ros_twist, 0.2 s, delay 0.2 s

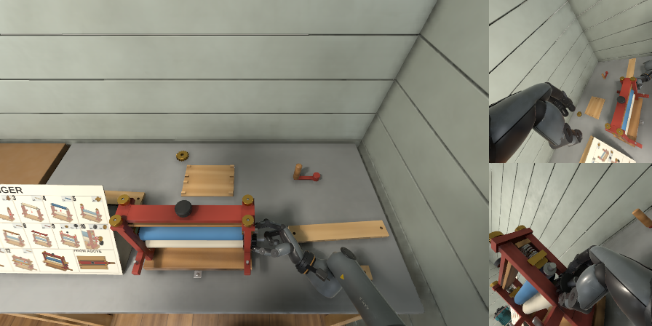R 389 -37 109, 1 100 0, 99 -1 17, 37, tips 17 19 124, 26 72 125, 6 73 125, -14 43 56. L 375 350 609, 1 0 -100, -82 57 -1, 37, tips 17 -20 124, 26 -74 125, 6 -74 125, -13 -40 67. Base. Head 0 50. Camera 126 0 771, 64 0 -77, 0 -100 0

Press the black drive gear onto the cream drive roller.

right_twist: {linear: {x: 0.000, y: 0.000, z: 0.000}, angular: {x: 0.00, y: 0.00, z: 0.00}}
right_gripper: {position: 0.048}
right_thumb: {thumb_x: -0.001, thumb_y: -0.031, thumb_z: 0.000}
right_index: {index_x: 0.006, index_y: 0.026, index_z: 0.001}
right_middle: {middle_x: 0.000, middle_y: 0.030, middle_z: 0.000}
right_ring: {ring_x: -0.001, ring_y: -0.003, ring_z: 0.010}
left_twist: {linear: {x: 0.000, y: 0.000, z: 0.000}, angular: {x: 0.00, y: 0.00, z: 0.00}}
left_gripper: {position: 0.037}
left_thumb: {thumb_x: 0.000, thumb_y: 0.000, thumb_z: 0.000}
left_index: {index_x: 0.000, index_y: 0.000, index_z: 0.000}
left_middle: {middle_x: 0.000, middle_y: 0.000, middle_z: 0.000}
left_ring: {ring_x: 0.000, ring_y: 0.000, ring_z: 0.000}
cmd_vel: {linear: {x: 0.000, y: 0.000}, angular: {z: 0.00}}
head: {pan: 0.00, tilt: 0.00}
